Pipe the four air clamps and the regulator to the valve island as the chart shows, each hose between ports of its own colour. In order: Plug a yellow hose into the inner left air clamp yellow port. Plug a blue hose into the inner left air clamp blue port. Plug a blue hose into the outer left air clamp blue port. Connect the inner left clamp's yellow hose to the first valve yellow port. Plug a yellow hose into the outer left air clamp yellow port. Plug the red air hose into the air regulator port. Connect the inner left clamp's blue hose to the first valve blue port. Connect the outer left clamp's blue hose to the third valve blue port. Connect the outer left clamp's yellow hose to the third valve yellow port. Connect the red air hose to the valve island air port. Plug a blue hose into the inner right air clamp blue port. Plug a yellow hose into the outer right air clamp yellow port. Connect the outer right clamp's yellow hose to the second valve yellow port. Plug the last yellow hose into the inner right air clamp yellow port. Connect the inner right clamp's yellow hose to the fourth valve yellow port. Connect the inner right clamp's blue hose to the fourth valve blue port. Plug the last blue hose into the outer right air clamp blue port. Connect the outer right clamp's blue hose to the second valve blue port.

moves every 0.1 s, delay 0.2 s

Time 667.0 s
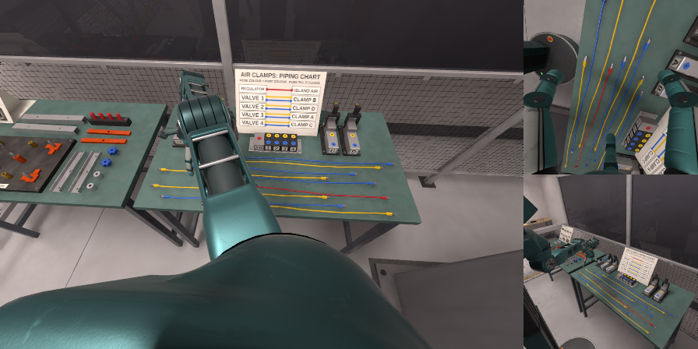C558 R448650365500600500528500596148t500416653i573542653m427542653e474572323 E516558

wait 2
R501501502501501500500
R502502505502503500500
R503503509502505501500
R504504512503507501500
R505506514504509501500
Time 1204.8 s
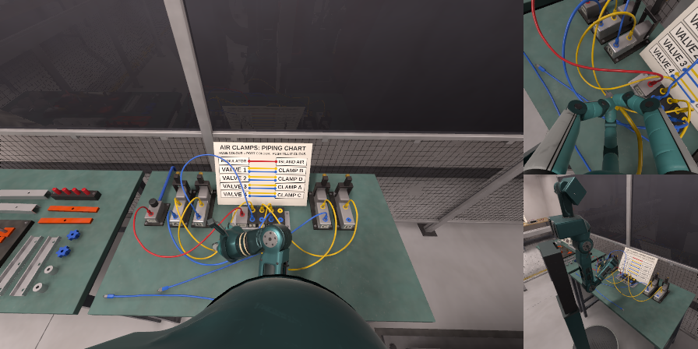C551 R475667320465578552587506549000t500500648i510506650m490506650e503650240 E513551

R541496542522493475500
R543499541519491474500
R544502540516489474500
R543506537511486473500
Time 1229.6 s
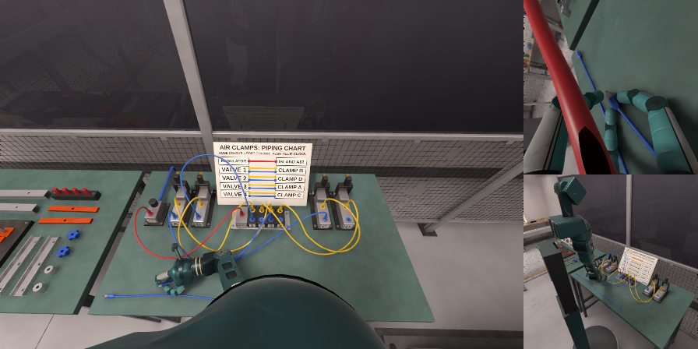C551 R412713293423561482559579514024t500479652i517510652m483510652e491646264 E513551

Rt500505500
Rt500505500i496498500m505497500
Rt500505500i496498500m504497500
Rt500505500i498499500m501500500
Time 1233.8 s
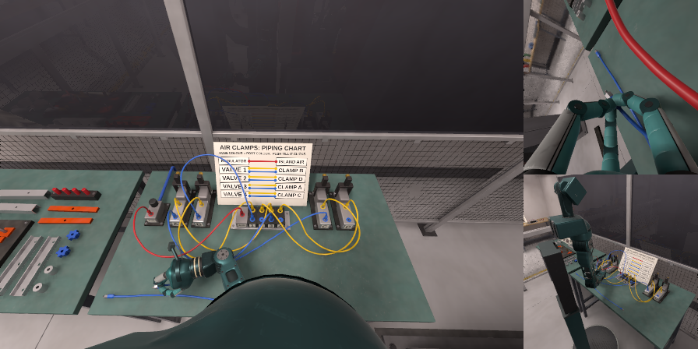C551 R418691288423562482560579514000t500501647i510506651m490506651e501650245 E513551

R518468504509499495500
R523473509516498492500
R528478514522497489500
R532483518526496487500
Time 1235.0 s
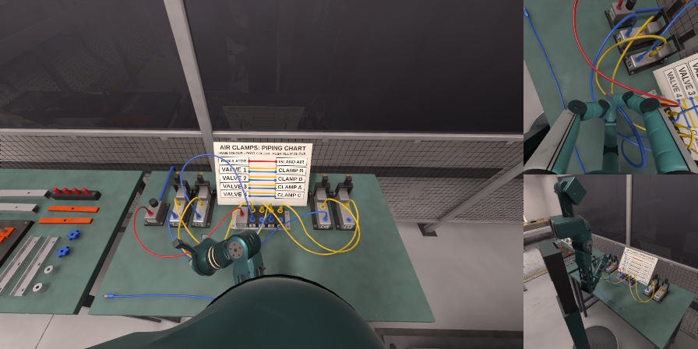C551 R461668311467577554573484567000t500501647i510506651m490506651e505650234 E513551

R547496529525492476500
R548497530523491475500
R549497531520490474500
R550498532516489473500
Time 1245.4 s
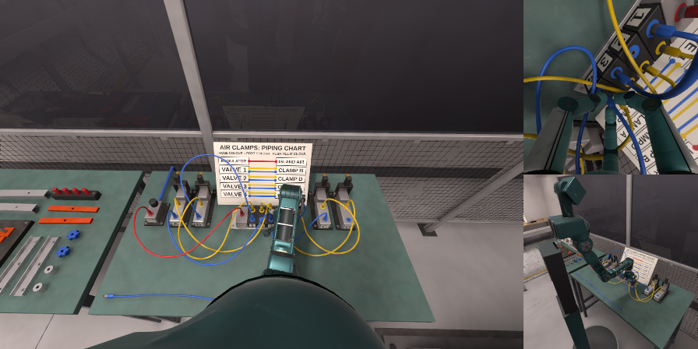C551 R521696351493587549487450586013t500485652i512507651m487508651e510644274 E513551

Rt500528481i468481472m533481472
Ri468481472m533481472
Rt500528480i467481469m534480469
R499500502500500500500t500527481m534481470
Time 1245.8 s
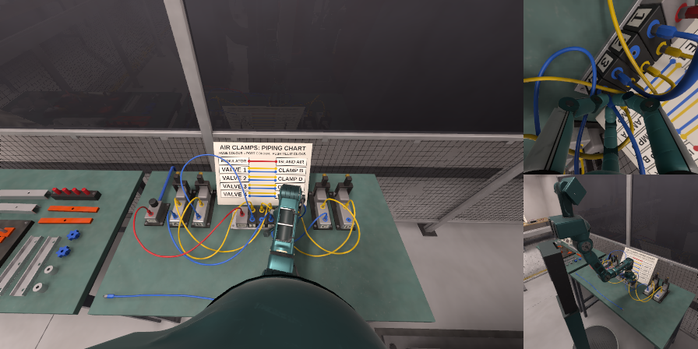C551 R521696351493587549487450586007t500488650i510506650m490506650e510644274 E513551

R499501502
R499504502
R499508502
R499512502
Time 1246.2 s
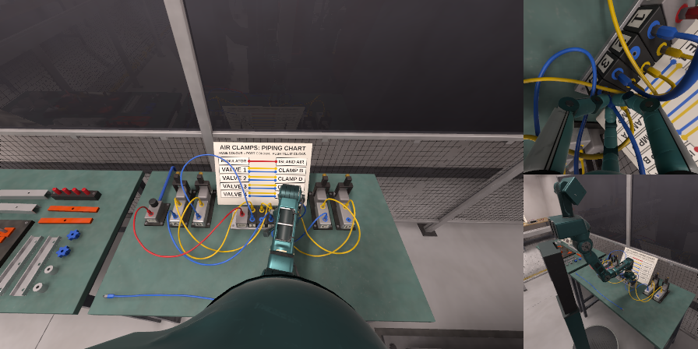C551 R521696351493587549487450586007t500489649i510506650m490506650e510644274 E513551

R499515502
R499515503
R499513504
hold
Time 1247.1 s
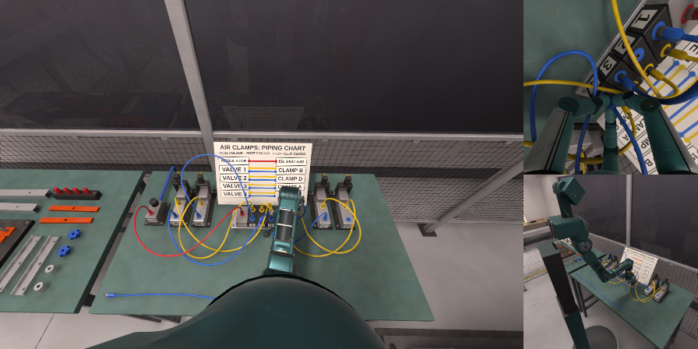C551 R521698352493587549487450586006t500490649i510506650m489506650e510644275 E513551

R499509504
R499507504
R499504503
R499501503
R499500502
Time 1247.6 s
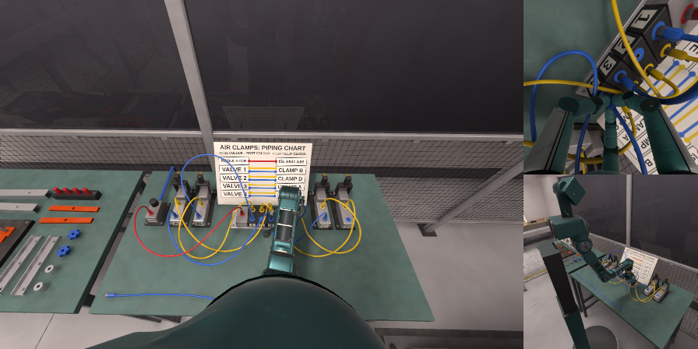C551 R521698352493587549487450586006t500490649i510506650m489506650e510644275 E513551

R499498502
hold
hold
hold
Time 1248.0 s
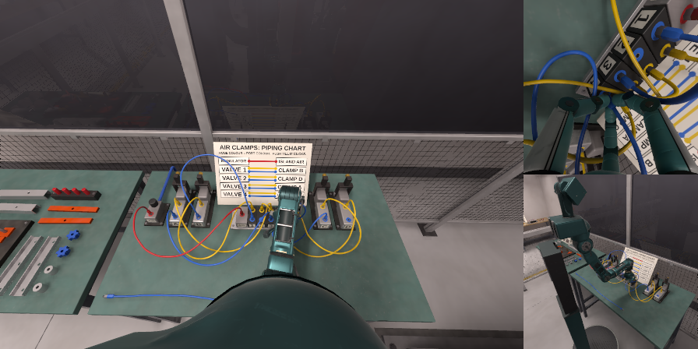C551 R521698351493587548487451586006t500489649i510506650m490506650e510644273 E513551

hold
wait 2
Rt500523485i470483474m531482474
R499499502501500500500t500511494i483490488m517490488
R499496502502500500500t500495502i501501500m499500500
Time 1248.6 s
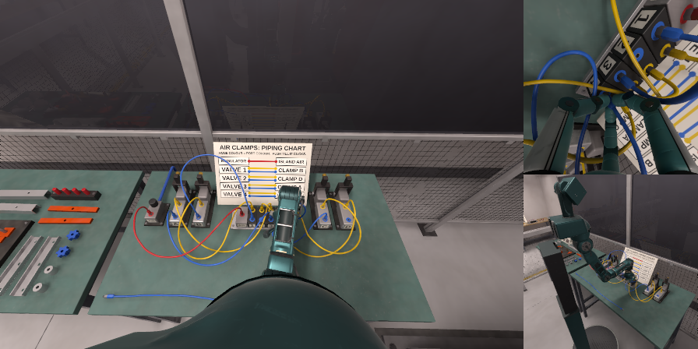C551 R521698351493587548487451586006t500489649i510506650m490506650e510644274 E513551

R499492500504500499500t500490503i508505502m492504502
R500486498508499498500t500490503i510505502m491505502
R501480494511499498500t500492502i510506503m491505502
R501475490513499497500t500497500i508505502m495503501
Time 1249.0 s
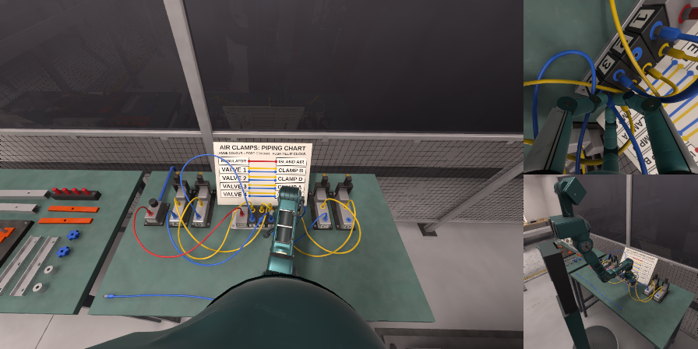C551 R521695350494585552487448584016t500482652i512507650m486508651e509645270 E513551

R501471487514499496500t500501500i503502502m499501501
R502467484515499495500i499499500m501499500
R503465481516499494500t500501500
R503464479517499493500
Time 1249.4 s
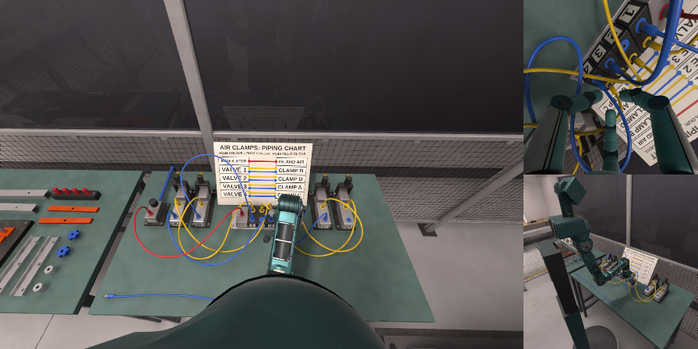C551 R522681346497572570481431570029t500479653i521512653m480511653e507649257 E513551

R503466479517499493500
R503474483513499495500
R502483488508499497500
R501492495504500498500
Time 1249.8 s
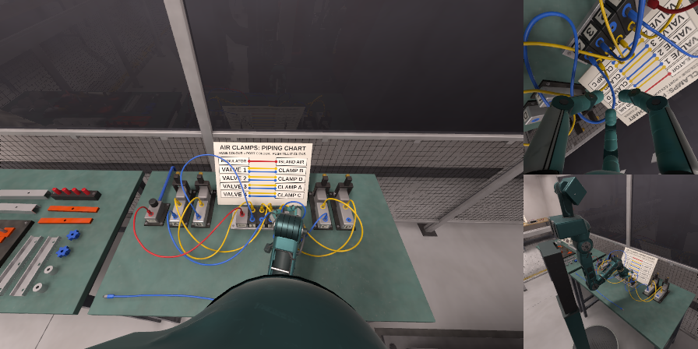C551 R523667338502554584473420553027t500479652i519511653m481511653e504650241 E513551

hold
hold
hold
R500500496498498497500t500503500i497498500m503498500
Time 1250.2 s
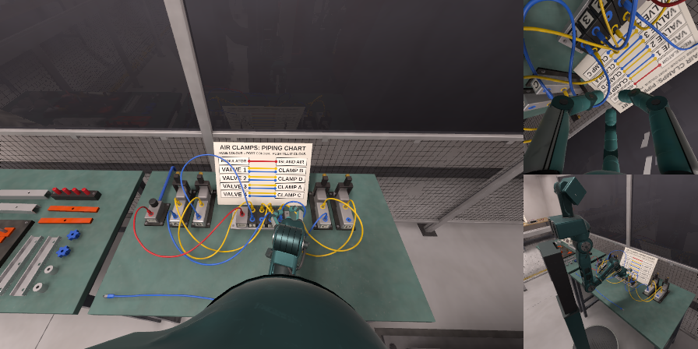C551 R523665336503551586471418550027t500479652i519511653m481511653e503650238 E513551

R501501491496495494500t500505500i495497500m505497500
R502502485493491490500t500505500
R503502480490488485500t500505500i495497500m505497500
R503503475487485481500t500505500i495497500m505497500
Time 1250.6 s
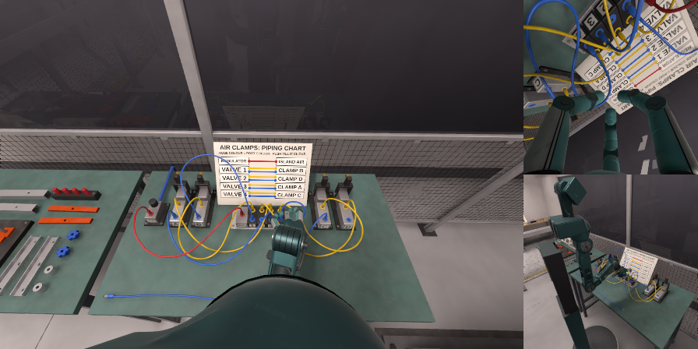C551 R524665334502555584464422552020t500482653i516509653m484509653e503650237 E513551

R504505472485483478500t500505500i495497500m505497500
R506506472484482477500t500505500i495497500m505497500
R508506473483483477500t500505500i494497500m505497500
R510506473481485477500t500505500i494497500m505497500
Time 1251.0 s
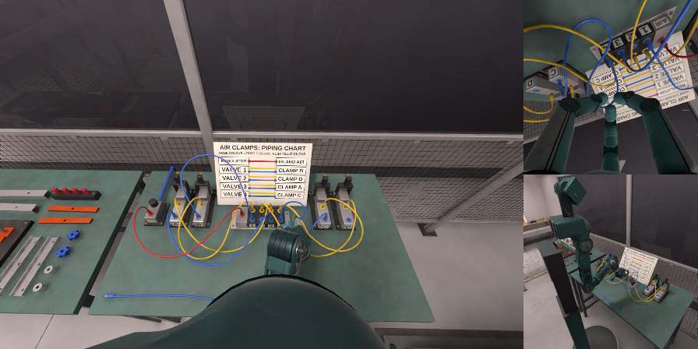C551 R525667322502570571432448552008t500488653i511506653m489506653e502650233 E513551

R512508473479487478500t500505500i495497499m505497499
R513513472477490480500t500505498i493496496m507496496
R514519470475492481500t500505497i493496496m507496496
R512527468475495481500t500505497i493496496
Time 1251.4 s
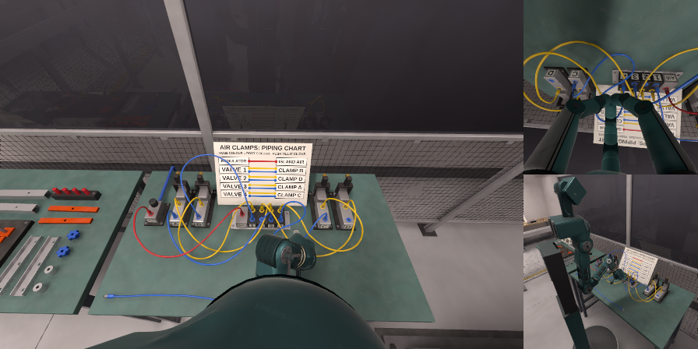C551 R531672308516588546410494543000t500492653i507504654m493504654e503650230 E513551

R510535467475497482500
R510540466477499482500
R510542466479500482500
R510541467481498480500
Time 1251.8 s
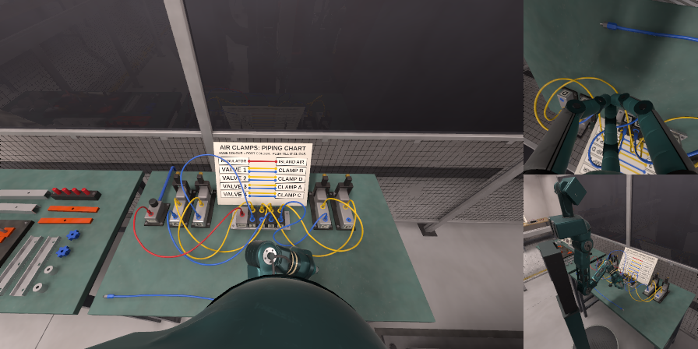C551 R537686293539591513412533533000t500492653i507504653m493504653e505649226 E513551

R511538472484496479500
R512534480487496479500
R512528488489496481500
R509520497492496485500
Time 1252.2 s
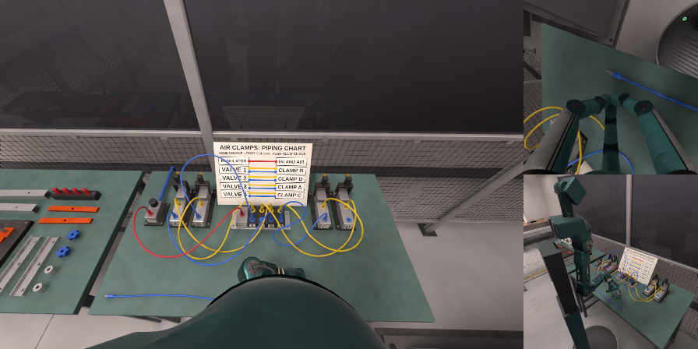C551 R542702280566575494426566517000t500492653i507504653m493504653e508649226 E513551

R506513503494496490500
R503507506497498494500
R502503507
R501501504500500500500
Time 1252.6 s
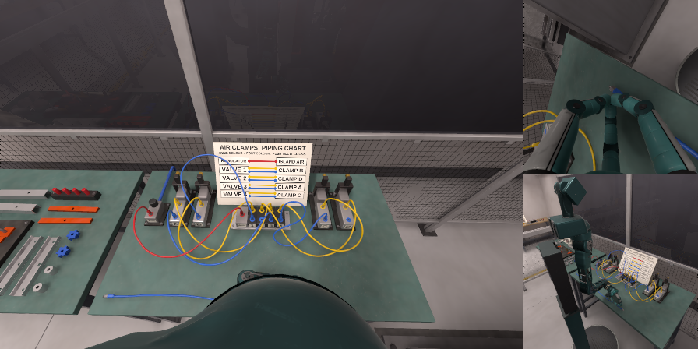C551 R545708280578562492438578507000t500492653i507504653m493504653e506650233 E513551

hold
R500500500
hold
Rt500504498
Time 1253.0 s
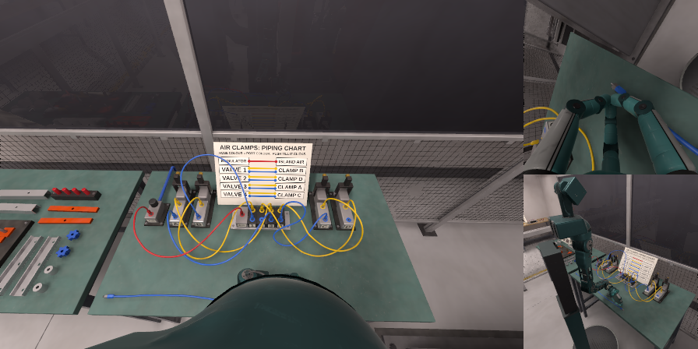C551 R546708281578562492439579507000t500492653i507504653m493504653e506650235 E513551

Rt500500499i498499498m502499498
Rt500492500i506504499m494504499
Rt500487499i512507499m488507499
Rt500488500
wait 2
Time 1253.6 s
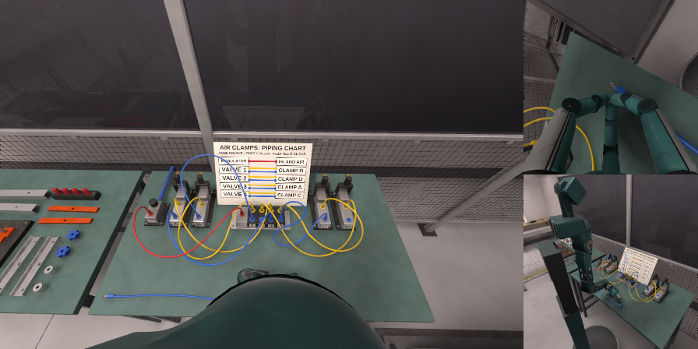C551 R546708281578562492439579507015t500483652i513508652m487508652e506650235 E513551

hold
hold
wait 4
R503501496500497500500
R507502492499494500500
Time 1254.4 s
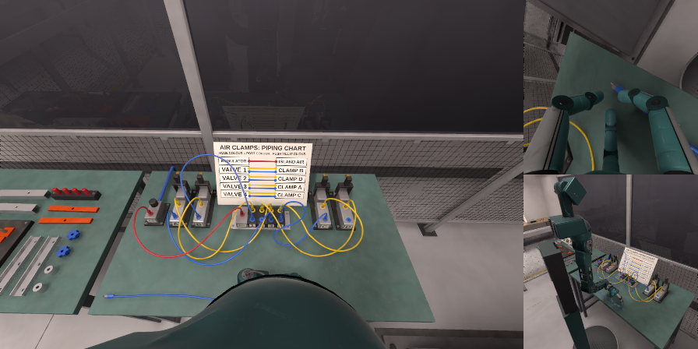C551 R546708281578562492439579507027t500479652i519511652m481511652e506650235 E513551

R509505490499493500500
R508507491500493500500
R505509494
R502509498
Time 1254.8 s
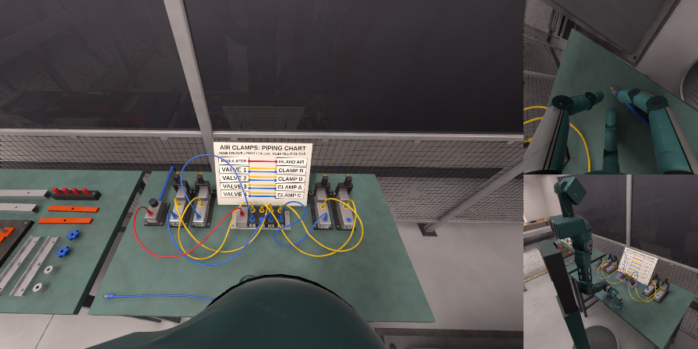C551 R549710278579562499438579501027t500479652i519511652m481511652e507649228 E513551

R500507501
R499505501500499500500
hold
R500503500500500500500
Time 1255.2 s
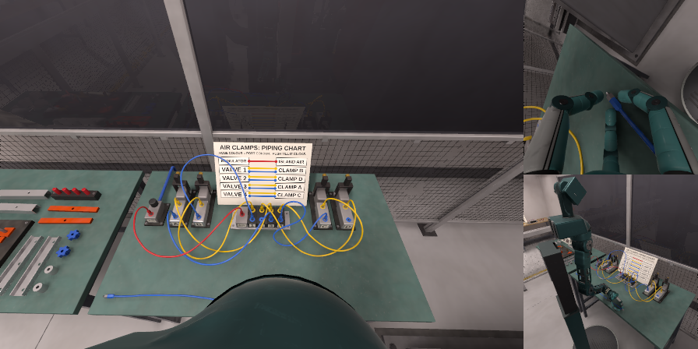C551 R550713277579561500439579500025t500479652i518510652m482510652e507649229 E513551

Rm499501501
hold
Rm498501502
Ri502501502
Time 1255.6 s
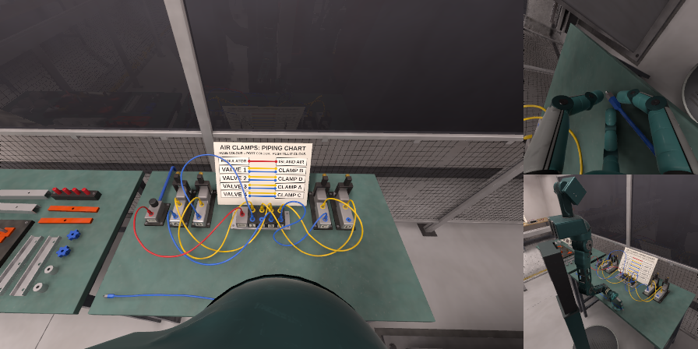C551 R549713278579561500439579500024t500479652i517510652m483510651e507649230 E513551

hold
Ri503502502m497502502
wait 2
Rt500505500i497498501m503498501
Ri496498500m504498500
Rt500505500m504497500
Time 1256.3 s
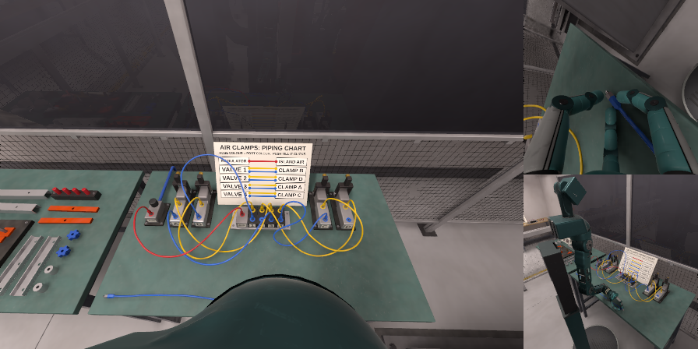C551 R549713278579561500439579500023t500479653i516510652m484509653e507649229 E513551

Rt500505500i496497500m505497500
Rt500505500i501500500m499500500
Rt500505500m499500500
Rt500505500
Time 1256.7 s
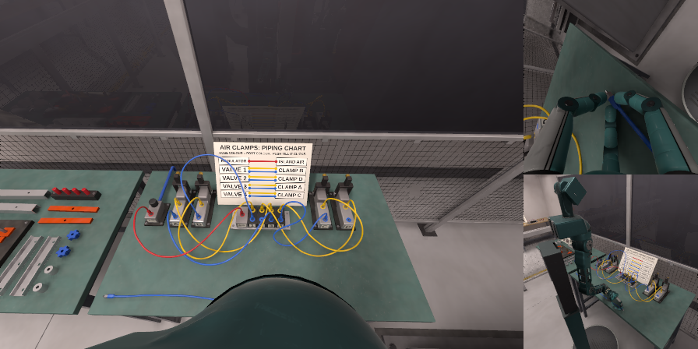C551 R549713278579561500439579500012t500487653i513508653m487507653e507649229 E513551

Rt500505500
Rt500505500
Rm501500500
Rt500507495i491495495m510494494
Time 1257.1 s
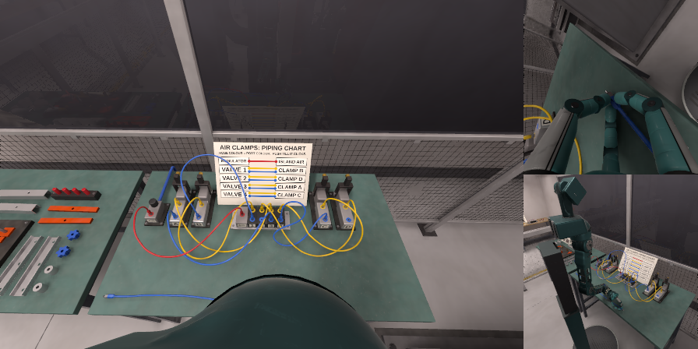C551 R549713278579561500439579500009t500493653i513508652m487507652e507649229 E513551

Rt500517488i477487485m524486484
Rt500526480i466480471m535480470
Rt500524480i466480469m534480468
Rt500522482i467481470
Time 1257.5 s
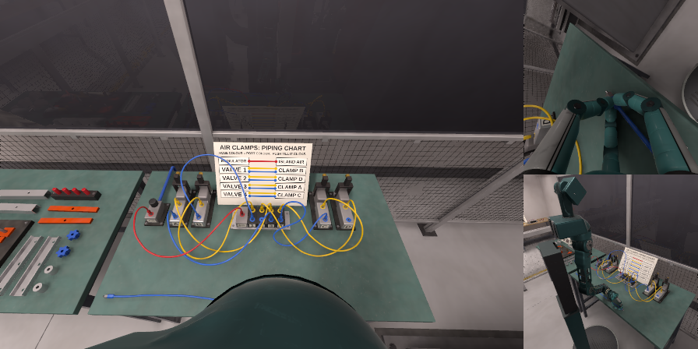C551 R549713278579561500439579500000t500499648i510506650m490506651e507649229 E513551

hold
Rm534480469
hold
R500500499
R500497499
R500490500
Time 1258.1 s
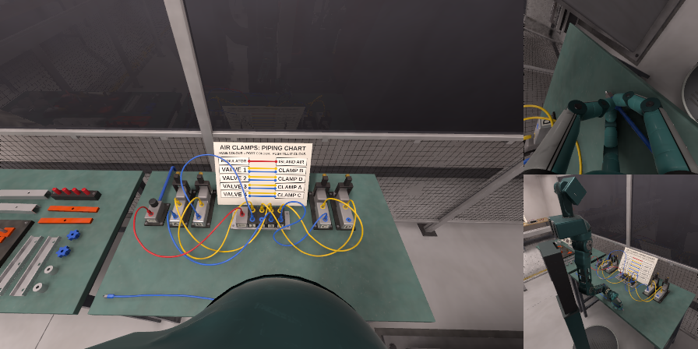C551 R549713278579561500439579500000t500500648i510506650m490506650e507649229 E513551

R500482500
R500479500
R500481499
R500487500
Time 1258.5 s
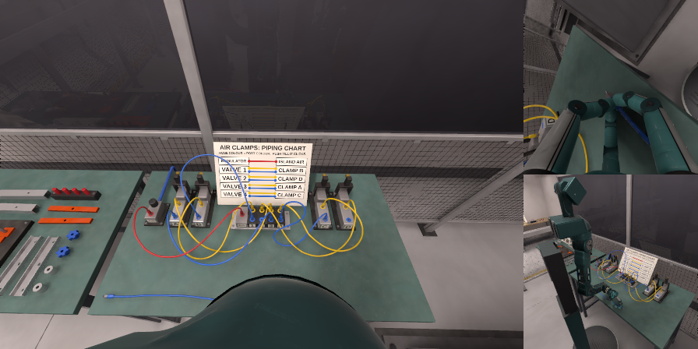C551 R549706278579562500438579500000t500500647i510506650m490506650e508649225 E513551

hold
hold
hold
R507498501500500501500
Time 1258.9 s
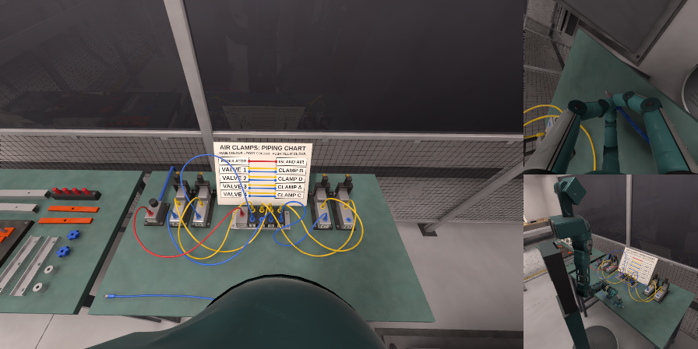C551 R549704277579561500439579500000t500500647i510506650m490506650e509648223 E513551

R516495502500501502500
R527492503500502504500
R537489505500503505500
R547486505501504506500
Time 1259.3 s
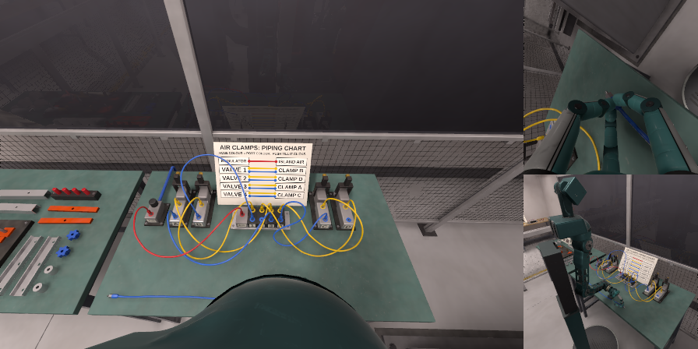C551 R556702278577564499436577501000t500500647i510506650m490506650e505648221 E513551

R553484506501504507500m534480468
R557482507501503507500
R558482508501504507500
R554482512502505509500
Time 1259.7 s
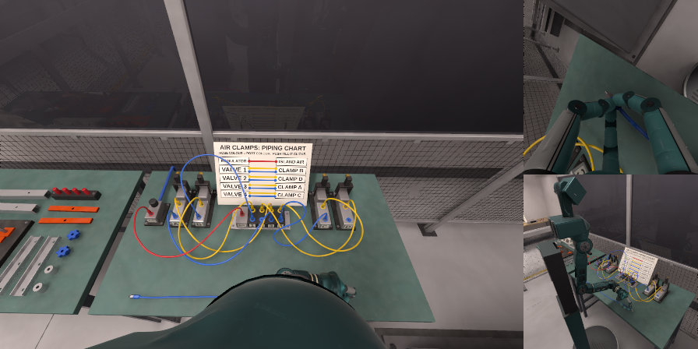C551 R581695281568573494427568506000t500500647i510506650m490506650e497649228 E513551

R548481518505507511500
R537481528508510515500
R526482537511512519500
R516482545514514522500
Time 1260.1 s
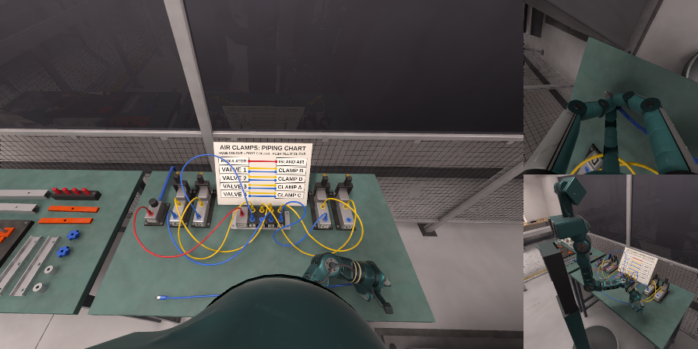C551 R599688290551586494417551522000t500500647i510506650m490506650e507650246 E513551

R510482550516515525500
R506481551516515527500
R505479550516515528500
R505479549517515527500
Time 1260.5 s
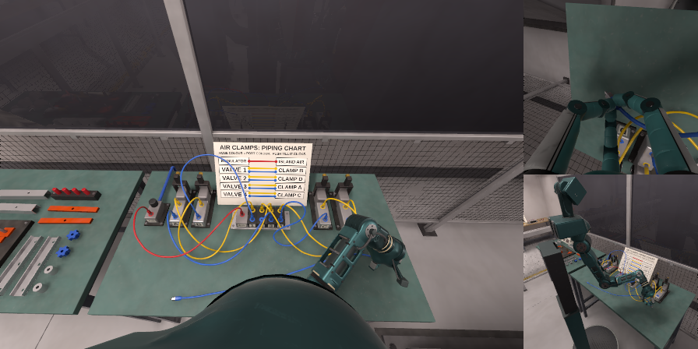C551 R602682309521598506412516545000t500500647i510506650m490506650e529642267 E513551

R504478547517514527500
R503478546517514527500t500520484
R502477545517515527500
R501479540515514524500
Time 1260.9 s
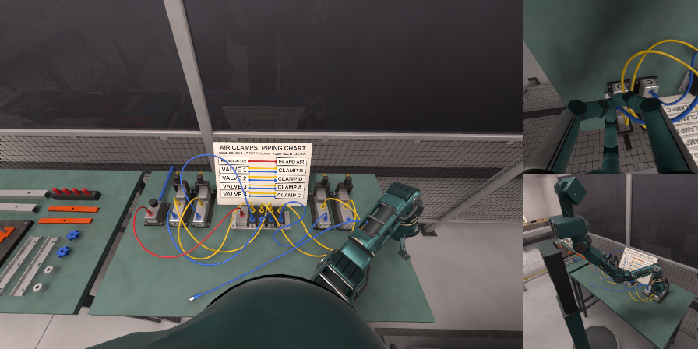C551 R602672330485594530427469561000t500501647i510506650m490506650e549625281 E513551

R500483533513511520500
R500488524510508514500
R500492515507506509500
R500496507503503505500
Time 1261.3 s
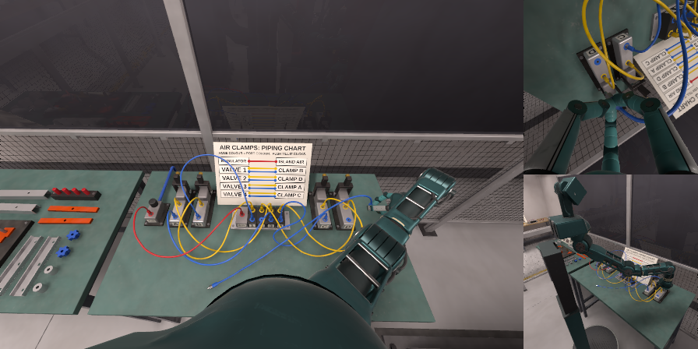C551 R602664347465578552454437563000t500501647i510506650m490506650e561608287 E513551

R500499502501501502500
hold
hold
hold
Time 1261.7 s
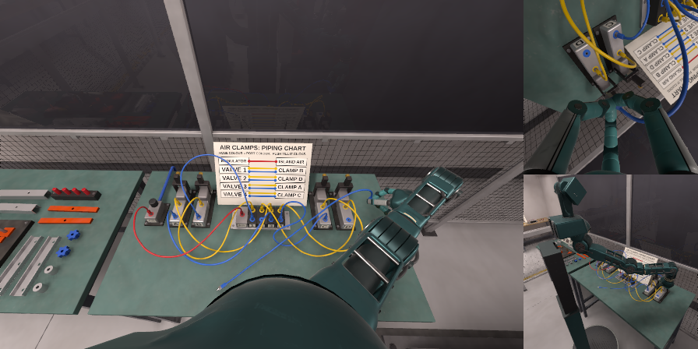C551 R602663348463576554457435562000t500501647i510506650m491505650e563605287 E513551

R500502500
R500506500e499508500
R499513500e499516499
R499521500i467481469e499521499
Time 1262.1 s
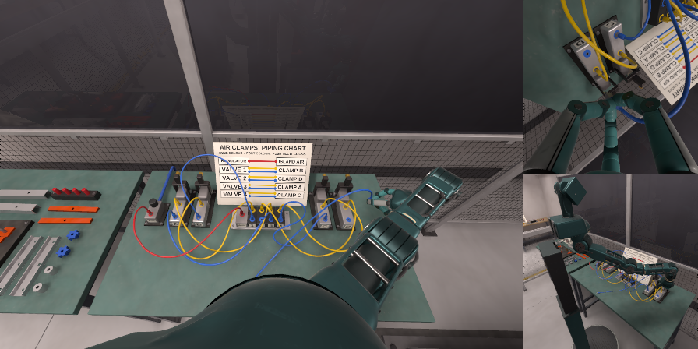C551 R602663348464576554457435562000t500501647i510506650m491505650e563605287 E513551

R500525500e500521500
R500528500e500522500
R501524500e500522500
R500521500e500522500
